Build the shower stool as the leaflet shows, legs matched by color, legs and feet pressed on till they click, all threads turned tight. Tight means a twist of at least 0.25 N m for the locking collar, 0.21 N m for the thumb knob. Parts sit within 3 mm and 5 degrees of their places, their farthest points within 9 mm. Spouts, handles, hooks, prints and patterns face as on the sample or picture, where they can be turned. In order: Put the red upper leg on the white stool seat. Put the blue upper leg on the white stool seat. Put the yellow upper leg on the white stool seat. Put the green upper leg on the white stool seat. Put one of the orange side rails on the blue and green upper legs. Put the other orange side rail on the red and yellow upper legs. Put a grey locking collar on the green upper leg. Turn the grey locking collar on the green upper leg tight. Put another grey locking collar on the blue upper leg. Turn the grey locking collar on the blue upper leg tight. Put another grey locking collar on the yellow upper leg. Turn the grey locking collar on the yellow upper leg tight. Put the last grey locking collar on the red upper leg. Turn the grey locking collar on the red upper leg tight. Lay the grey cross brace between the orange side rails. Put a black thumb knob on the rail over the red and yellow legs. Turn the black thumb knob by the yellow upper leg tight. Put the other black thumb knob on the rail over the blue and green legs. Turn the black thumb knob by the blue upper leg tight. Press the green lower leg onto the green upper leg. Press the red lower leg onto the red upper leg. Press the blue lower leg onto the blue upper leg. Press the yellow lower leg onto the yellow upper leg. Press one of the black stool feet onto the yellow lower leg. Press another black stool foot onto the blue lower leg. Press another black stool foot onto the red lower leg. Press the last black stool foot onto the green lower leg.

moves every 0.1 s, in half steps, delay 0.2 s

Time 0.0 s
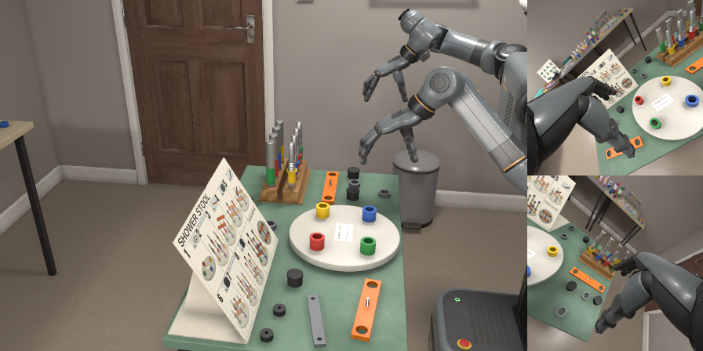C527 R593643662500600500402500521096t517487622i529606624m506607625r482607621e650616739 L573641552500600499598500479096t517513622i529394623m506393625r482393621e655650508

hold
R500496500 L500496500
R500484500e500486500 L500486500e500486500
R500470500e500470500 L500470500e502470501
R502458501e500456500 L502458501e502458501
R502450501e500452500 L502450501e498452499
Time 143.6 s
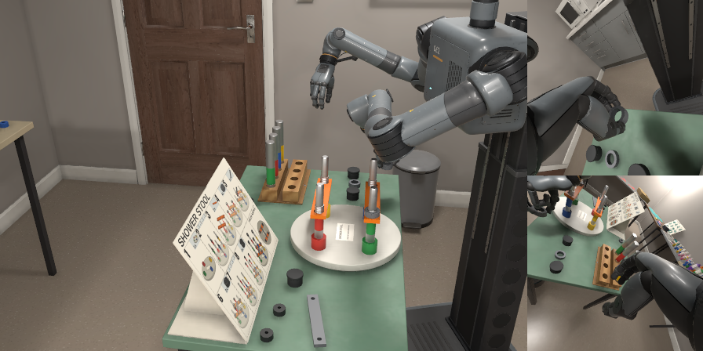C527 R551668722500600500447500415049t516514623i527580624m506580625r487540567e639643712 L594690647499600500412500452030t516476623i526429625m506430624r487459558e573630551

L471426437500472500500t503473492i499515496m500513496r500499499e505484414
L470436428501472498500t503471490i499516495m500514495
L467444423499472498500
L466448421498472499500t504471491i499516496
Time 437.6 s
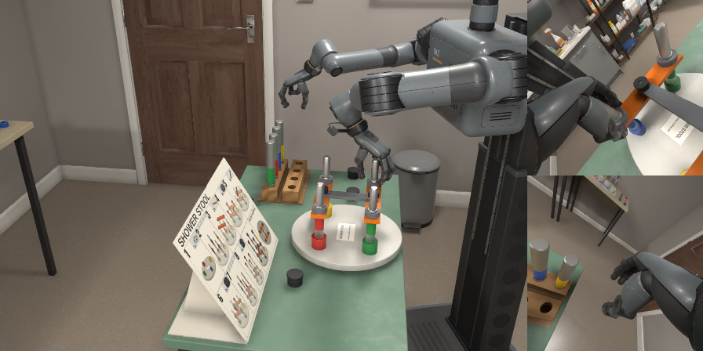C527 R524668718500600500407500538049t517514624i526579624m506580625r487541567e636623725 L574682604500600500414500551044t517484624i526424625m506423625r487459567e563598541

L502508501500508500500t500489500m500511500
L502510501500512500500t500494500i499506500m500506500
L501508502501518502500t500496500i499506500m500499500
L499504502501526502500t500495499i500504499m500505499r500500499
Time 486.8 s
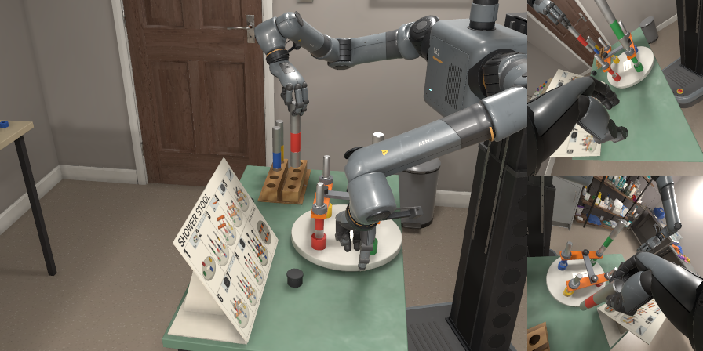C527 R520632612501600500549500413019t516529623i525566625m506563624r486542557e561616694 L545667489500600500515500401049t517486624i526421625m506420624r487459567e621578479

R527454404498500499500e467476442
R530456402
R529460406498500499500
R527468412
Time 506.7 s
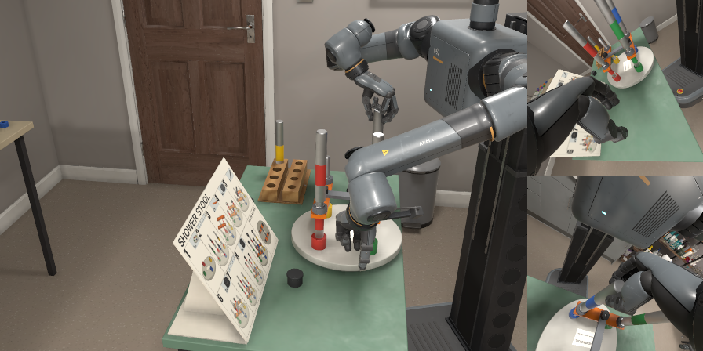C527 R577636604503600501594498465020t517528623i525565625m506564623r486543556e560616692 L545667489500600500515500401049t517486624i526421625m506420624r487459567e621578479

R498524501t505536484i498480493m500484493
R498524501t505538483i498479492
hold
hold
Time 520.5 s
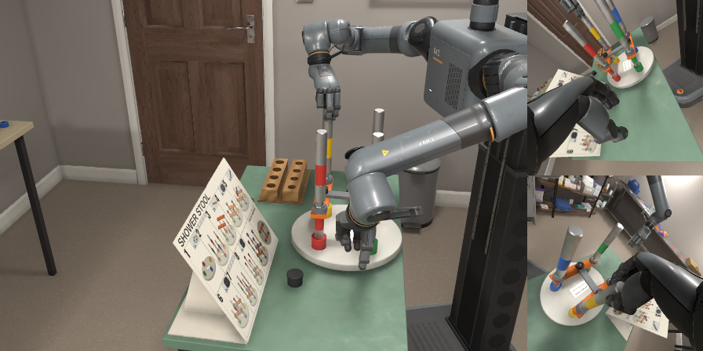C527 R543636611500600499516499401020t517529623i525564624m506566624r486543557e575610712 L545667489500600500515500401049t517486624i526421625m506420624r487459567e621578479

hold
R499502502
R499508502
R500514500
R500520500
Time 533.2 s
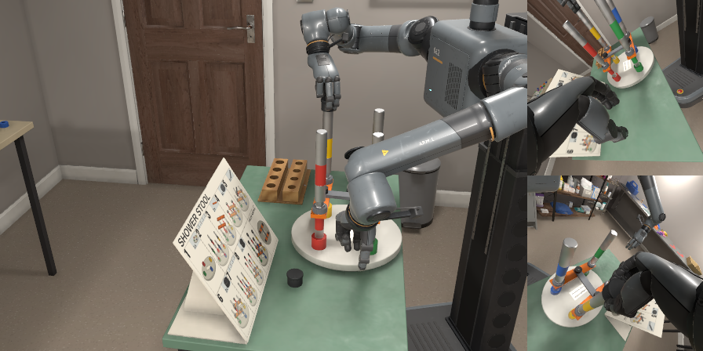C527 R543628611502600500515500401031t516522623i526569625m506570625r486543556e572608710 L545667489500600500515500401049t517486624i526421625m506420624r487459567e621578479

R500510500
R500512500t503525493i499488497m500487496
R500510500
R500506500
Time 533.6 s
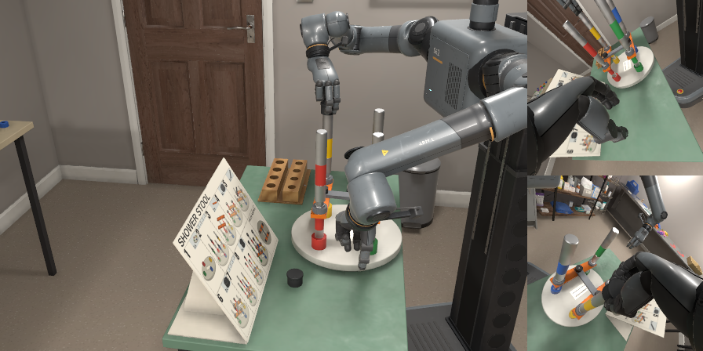C527 R543631611502600500515500401031t516522623i526569625m506570625r486543556e573609711 L545667489500600500515500401049t517486624i526421625m506420624r487459567e621578479

hold
Rt503529491i499486496m500485495
Rt504532489i499484495m500484493
Rt504534489m500483494
R500508500i499484495
R500514500t504534488m500483494
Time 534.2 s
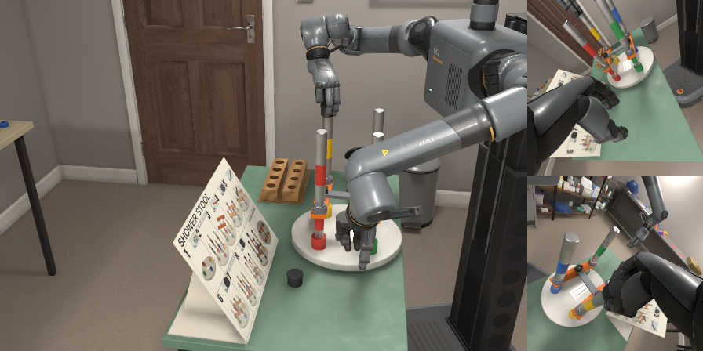C527 R543632611502600500515499401031t516522623i526569625m506569625r486543556e573609711 L545667489500600500515500401049t517486624i526421625m506420624r487459567e621578479

R501520502
R499524502t504533489m500484494
R499528502
R499528502
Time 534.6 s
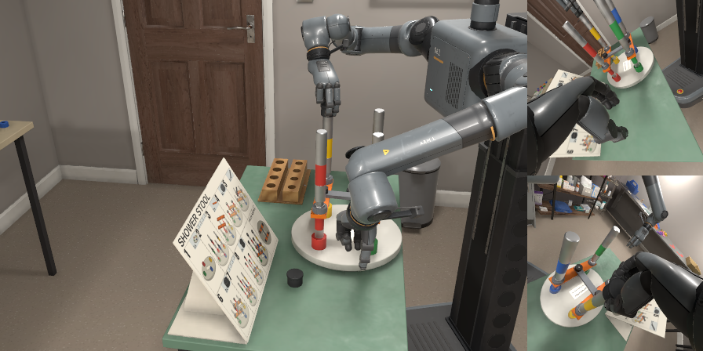C527 R543632611501600499515499401031t516522623i526569624m506569625r486543556e573610711 L546667489499600500515500401049t517486624i526421625m506420624r487459567e621578479

R499530502
R499532502t504535488i499483495m500483493
Rt505536488
Rt505537487m500483494
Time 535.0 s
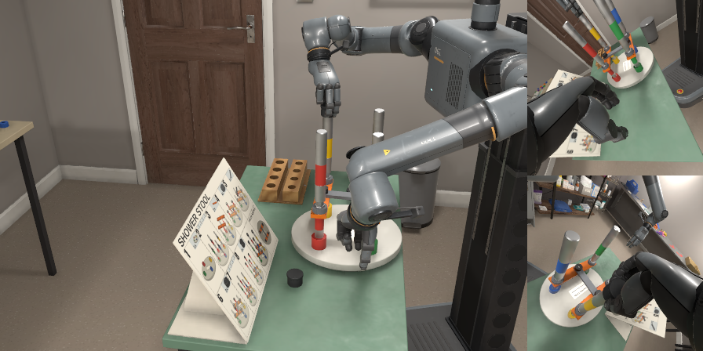C527 R543633610501600499515499401031t516521623i525568624m506569624r486543556e574610711 L546667489499600500515500401049t517486624i526421625m506420624r487459567e621578479

Rt505538486i499482495m500482494
Rt505539486
R496502501500500500500
R496506501501500498500
R498512501501498496500t505537487i499483495
R499504502t504534489i499485496m500484494
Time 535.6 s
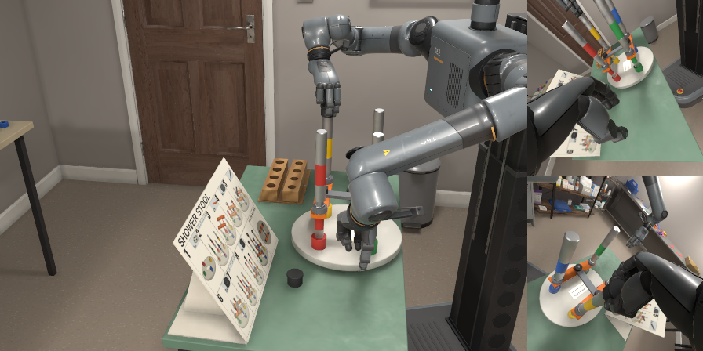C527 R543632610501600499515499401031t516521623i525568624m506569624r486543556e574610711 L546667489500600500515500401049t517486624i526421625m506420624r487459567e621578479

R499496502t503531490i499486496m500485494
Rt503529491i499487496m500486495
Rt503527492m500487495
R499496502t502526493i499488497m500488496
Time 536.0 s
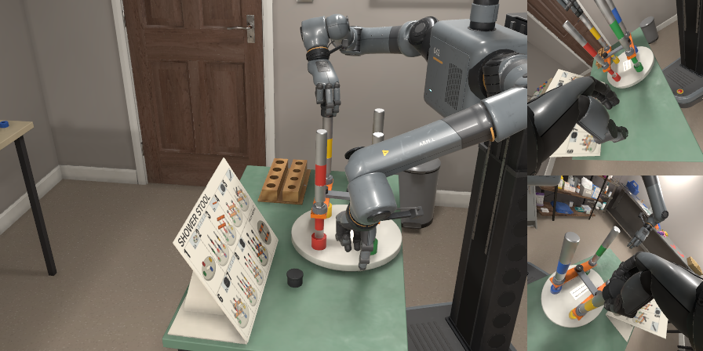C527 R543632611502600500516499401031t516521623i525568624m506569624r486543556e573610711 L545667489500600500515500401049t517486624i526421625m506420624r487459567e621578479

hold
Rt502519496i499491498m500490497
R500498500t500507499i500497499m500497499
R500500500t500499500i500501500m500500499
Rm500501500
R499502502t500499500i500501500m500502500
R499500502t500498500i500502500m500502500
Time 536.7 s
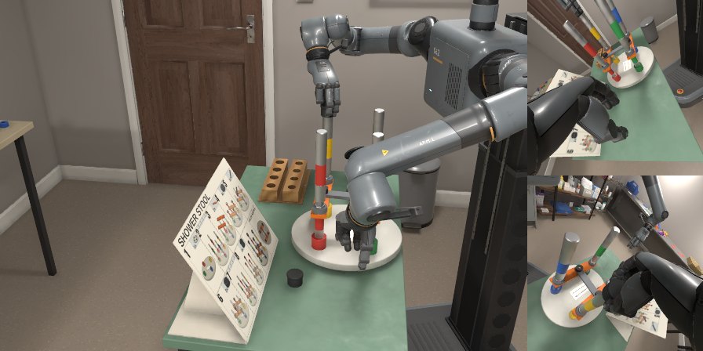C527 R543632611502600499516499401035t516519624i526570625m506570624r486543556e573610711 L545667489500600500515500401049t517486624i526421625m506420624r487459567e621578479

R500496500t500495500i501506500m500505500r500499502
R500476500t500491500i501512500m500510500r500499505
R502450501t500491500i501512500m500511500r500499505
R501426502t500495500i501507500r500499505
R497416510m500503500r500499505
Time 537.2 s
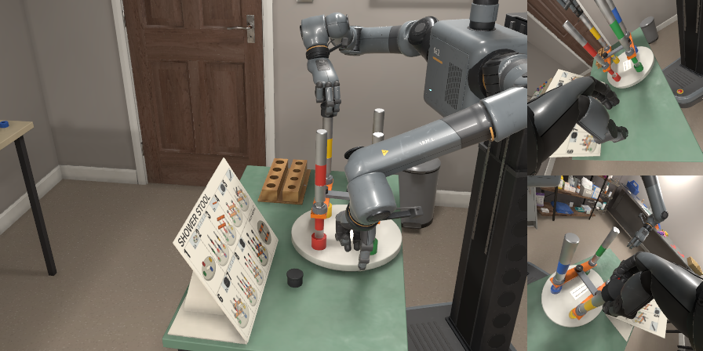C527 R543630611502600500516499401046t516514624i526577625m506577625r487542558e573609710 L545667489500600500515500401049t517486624i526421625m506420624r487459567e621578479

R490442541500496500500r500499504
R480480573500494500500r500499503
R475522589501492498500
R476550587501488498500
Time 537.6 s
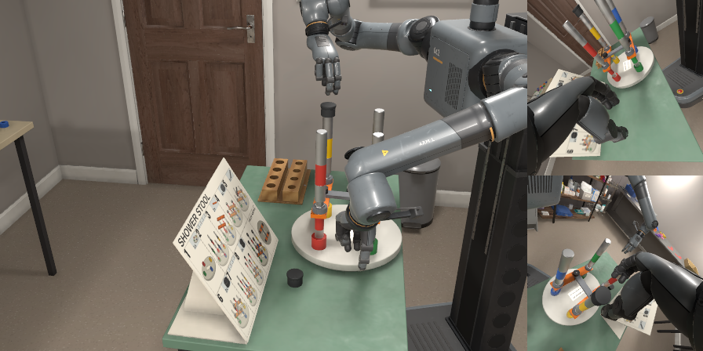C527 R542615614502600500517499401059t516509624i527584625m506584625r487541565e571604710 L545667489500600500515500401049t517486624i526421625m506420624r487459567e621578479

R477566581502488501500e549510532
R479570575502488501500e548508529
R484574574502486501500e543510524
R490576572502486501500
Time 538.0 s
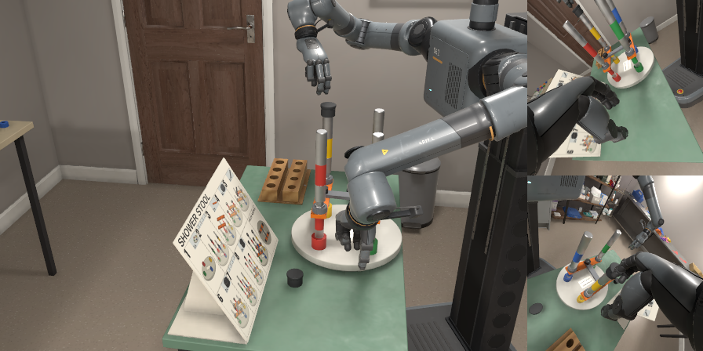C527 R536624633502600499524499403059t516509624i527584625m506584625r487540566e582605718 L545667489500600500515500401049t517486624i526421625m506420624r487459567e621578479

R497576572502488501500
R504578570502488501500
R513580567502486501500
R523580563501486502500
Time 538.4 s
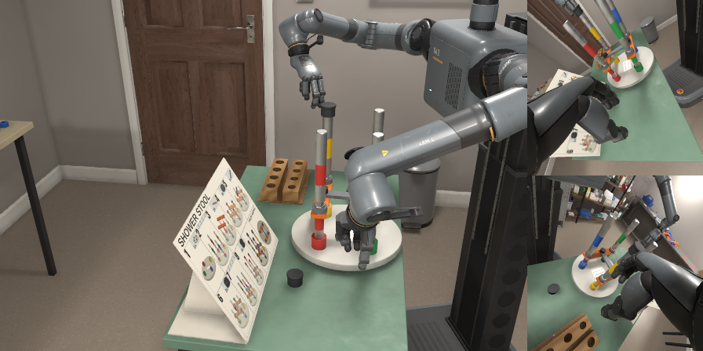C527 R534640649502600500533499406059t516509624i527584625m506584625r487540566e591608722 L545667489500600500515500401049t517486624i526421625m506420624r487459567e621578479

R533580558501486502500
R540580554502488501500e547492516
R547578550500488500500
R555576546500486500500
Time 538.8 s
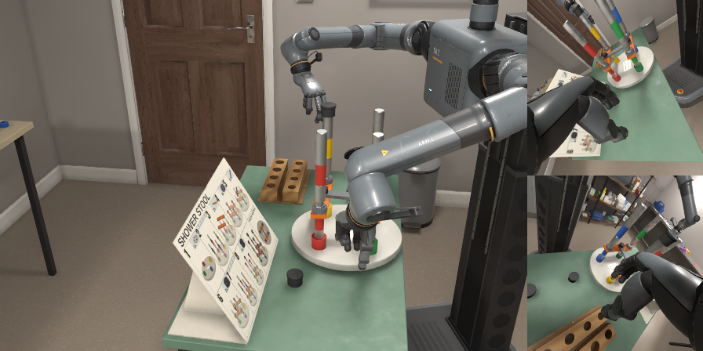C527 R538658663501600500543500410059t516509624i527584625m506584625r487540566e601610726 L545667489500600500515500401049t517486624i526421625m506420624r487459567e621578479

R561574541502486501500
R566574539502486501500
R567572533500488500500
R569574534500488500500
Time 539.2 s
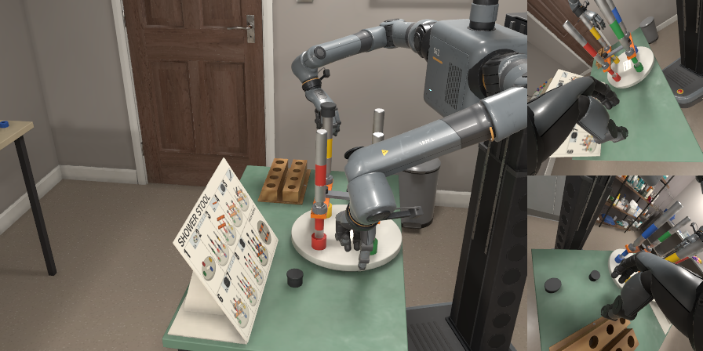C527 R550675673500600500551500414059t516509624i527584625m506584625r487540566e611608729 L545667489500600500515500401049t517486624i526421625m506420624r487459567e621578479

R567574533502488501500
R566574531502488501500
R558570528500492500500e523506499
R549566523500494500500e517506499
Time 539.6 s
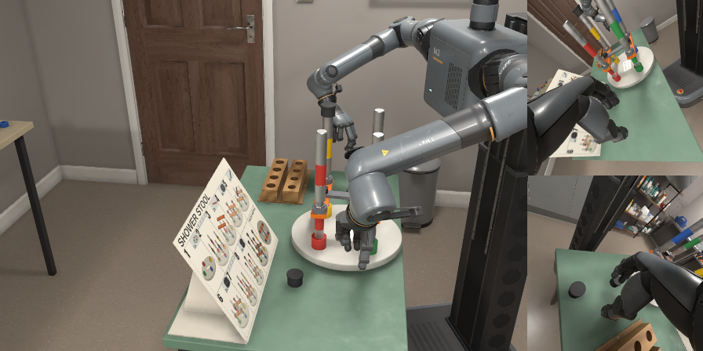C527 R565691681500600500559500419059t516509624i527584625m506584625r487540566e621608730 L545667489500600500515500401049t517486624i526421625m506420624r487459567e621578479

R533556516e511516497
R520542510
R509522505
hold
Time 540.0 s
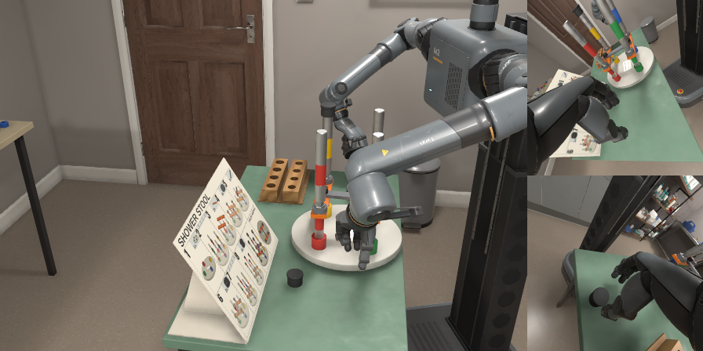C527 R575705686500600500563500422059t516509624i527584625m506584625r487540566e625610730 L545667489500600500515500401049t517486624i526421625m506420624r487459567e621578479

hold
hold
R493514496
R490528493
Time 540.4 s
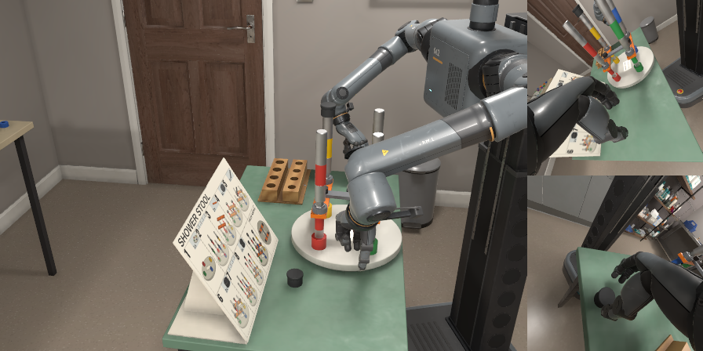C527 R576708686500600500563500422059t516509624i527584625m506584625r487540566e626612729 L545667489500600500515500401049t517486624i526421625m506420624r487459567e621578479

R494536494
R498536499
R500532500
R502524501
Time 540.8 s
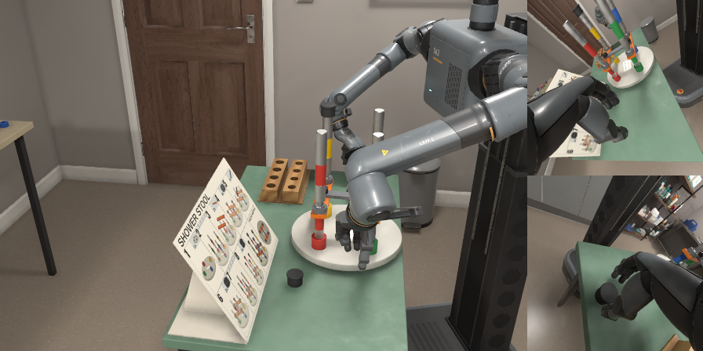C527 R575714685500600500563500422059t516509624i527584625m506584625r487540566e625617728 L545667489500600500515500401049t517486624i526421625m506420624r487459567e621578479

R502520501
R500518500
hold
R500504500
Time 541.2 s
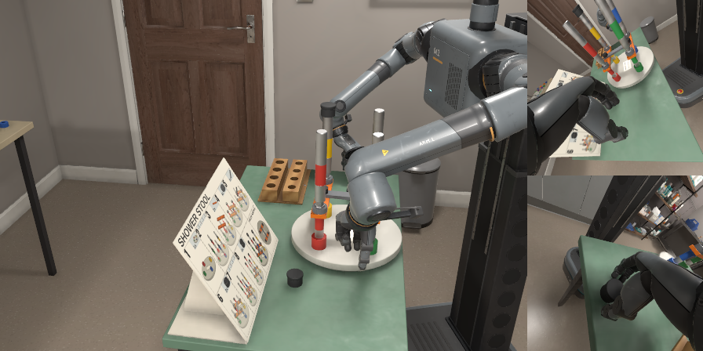C527 R575720685500600500563500422059t516509624i527584625m506584625r487540566e624621727 L545667489500600500515500401049t517486624i526421625m506420624r487459567e621578479

hold
hold
Rt501503500i500497500m500497500
Rt501508500i499492500m500492500
Rt500512500i499488500m500488500
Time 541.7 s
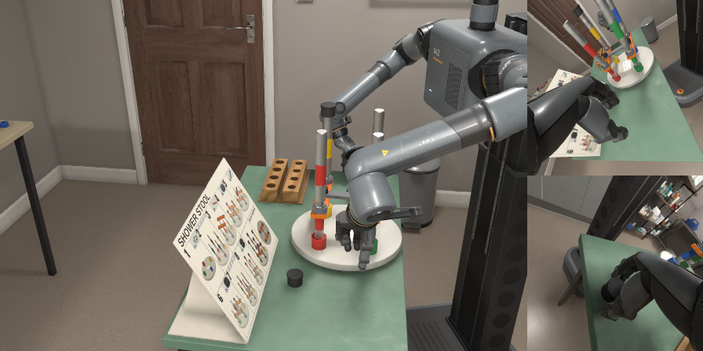C527 R575721685500600500563500422058t516509624i527584625m506584625r487540566e624622726 L545667489500600500515500401049t517486624i526421625m506420624r487459567e621578479

Rt500511500i499488500m500488500
Rt500510500m500490500
Rt500504500i500498500m500495500
Rt501507498i500496499m500497498
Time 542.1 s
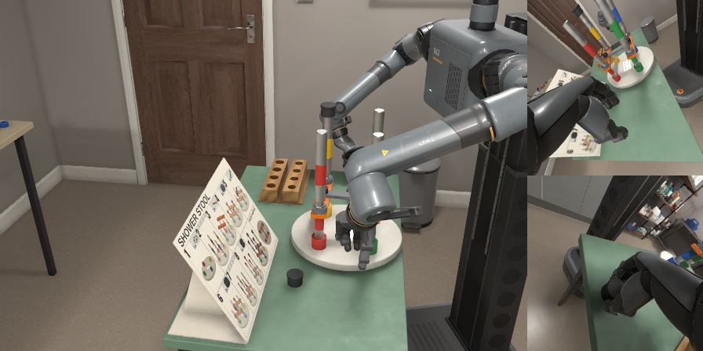C527 R575721685500600500563500422035t517520624i526571625m506571625r487540566e624622726 L545667489500600500515500401049t517486624i526421625m506420624r487459567e621578479

Rt502525492i499487496m500489495r500500498
Rt504540485i498480494m500482492r500500497
Rt505542482i498478492m500480491r500500497
R500494500t506543482i498476492m500477491r500500497
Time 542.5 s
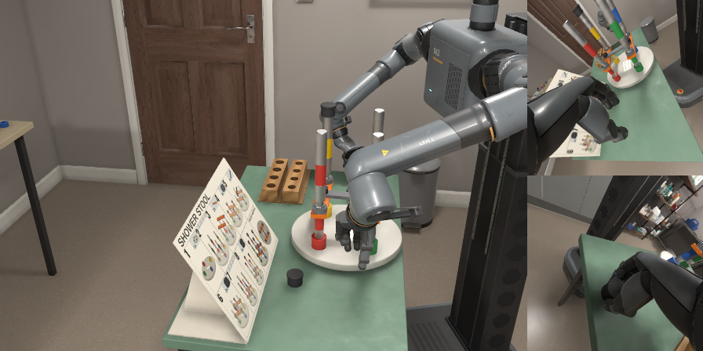C527 R575721685500600500563500422031t516522623i526570624m506570624r487540565e624622726 L545667489500600500515500401049t517486624i526421625m506420624r487459567e621578479

R498474499r500500497
R495450494t507540484i498477493m500478492r500500497
R484430478501498498500t506537486i498480494m500481492r500500497
R471418464501496498500t506533489i499483495m500484494
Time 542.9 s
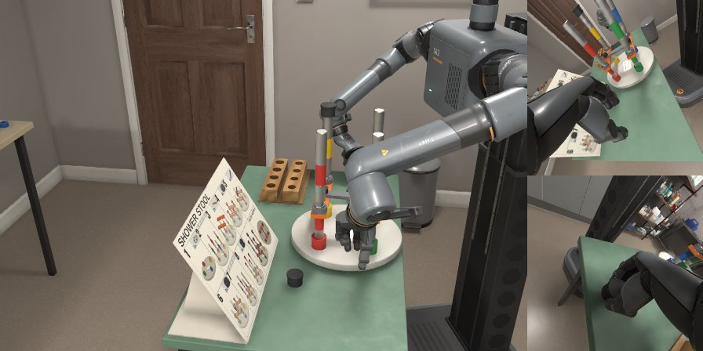C527 R574717685500600500563500422030t515522623i526569624m506569624r487540561e624621727 L545667489500600500515500401049t517486624i526421625m506420624r487459567e621578479

R458414452500492500500t505529491i499484496m500486495r500501498
R454416444500490500500t504526492i499486496m500487495r500501498
R451418441498488499500t503524494i499487497m500488496
R449420441498488499500t503522494m500489496r500501499
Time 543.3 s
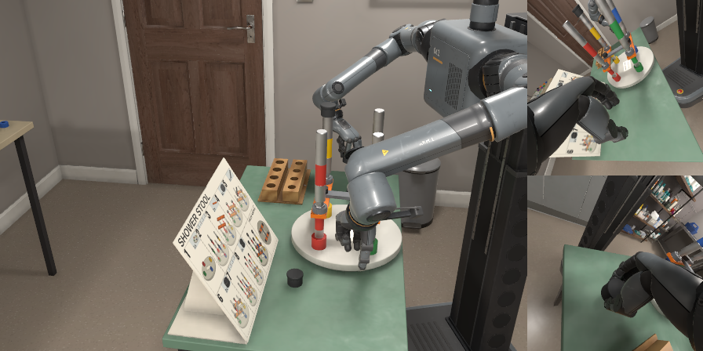C527 R568699677500600501566501425031t516522623i526570625m506569625r487541558e621614729 L545667489500600500515500401049t517486624i526421625m506420624r487459567e621578479

R452422439498488499500i499488497
R454422438501486498500t503522494r500501499
R459420437501486498500t503526492i499486496m500487495
R465416435498488499500t504530491i499484496m500486495
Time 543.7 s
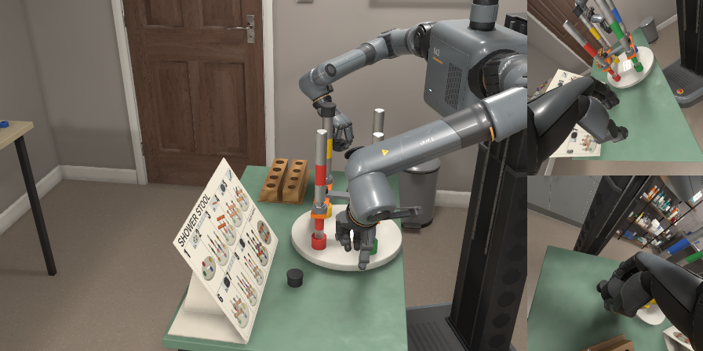C527 R557681664500600500573500432031t517522623i526570625m506569625r487542557e609617727 L545667489500600500515500401049t517486624i526421625m506420624r487459567e621578479

R474414434498488499500t504531490i499483495m500485494
R483414432500488500500t504532490
R493414433500488500500t504531490
R502412432498486499500e435476472
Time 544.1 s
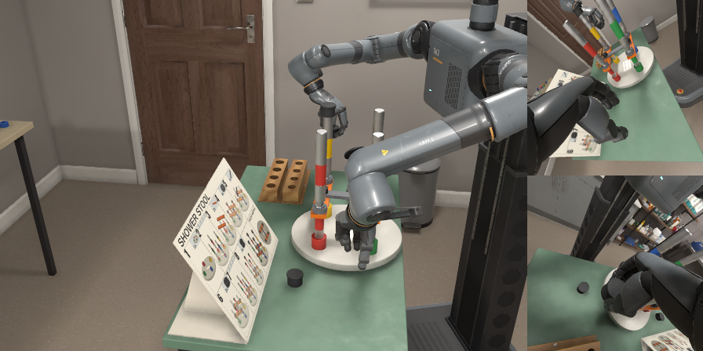C527 R550663649500600501580500440031t517522623i526569625m506569625r486542556e594620721 L545667489500600500515500401049t517486624i526421625m506420624r487459567e621578479

R514414433498486499500e437462473
R522414434500488500500t504530491i499484496e442472470
R532416435498488499500e445482462
R540418437498486499500t503529492i499485496m500486495
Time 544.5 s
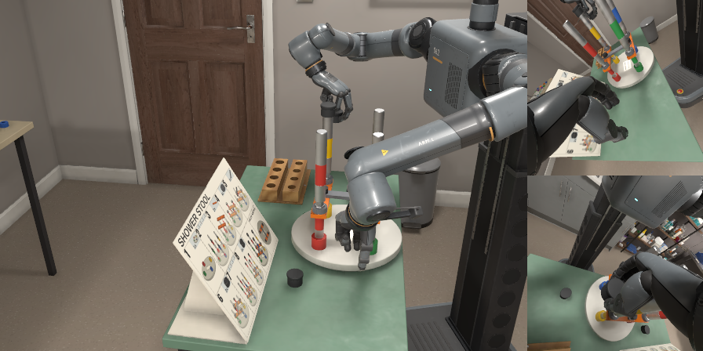C527 R552644635500600501585500448031t517522623i526569625m506569624r486542556e580616714 L545667489500600500515500401049t517486624i526421625m506420624r487459567e621578479

R546420439498486499500t503527492m500487495
R550422438498488499500t503526493i499486496
R553428437499488498500t503525493m500488496
R555438435501488498500i499487496
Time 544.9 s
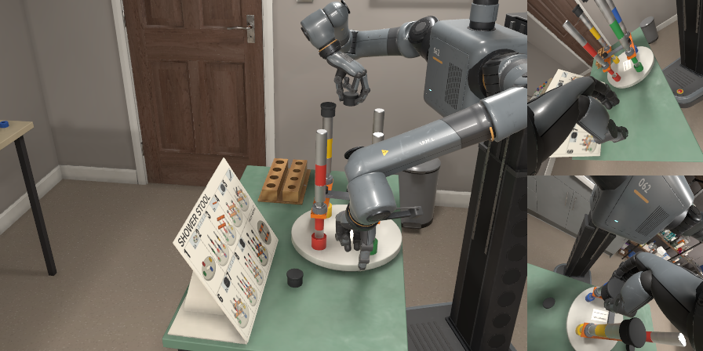C527 R561626621500600501590500457031t516522623i526569625m506569625r486542556e568612705 L545667489500600500515500401049t517486624i526421625m506420624r487459567e621578479

R554466439500492500500
R550494444498496499500
R531522466t504528492i499485496m500487495
R512536487498498499500t504529491m500486495
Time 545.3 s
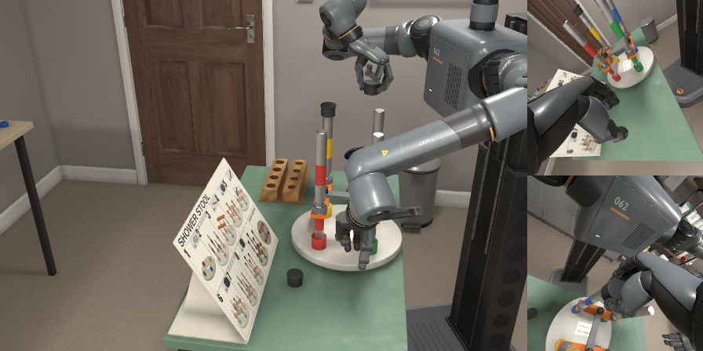C527 R573616607500600501593501464031t516522623i526569625m506569625r486542556e557607692 L545667489500600500515500401049t517486624i526421625m506420624r487459567e621578479

R502528499i499484496
hold
hold
hold
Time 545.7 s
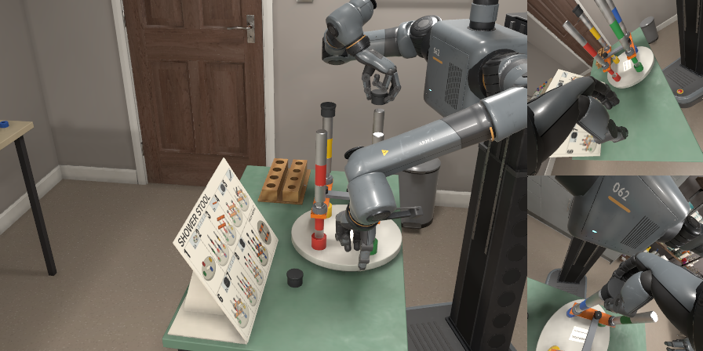C527 R576621604500600501594500465031t517522623i526569625m506569625r486542556e556610689 L545667489500600500515500401049t517486624i526421625m506420624r487459567e621578479

Rt503527492i499485496m500487495
R502504501t503526493i499486496
R502510501
R504510499t503525493m500488495
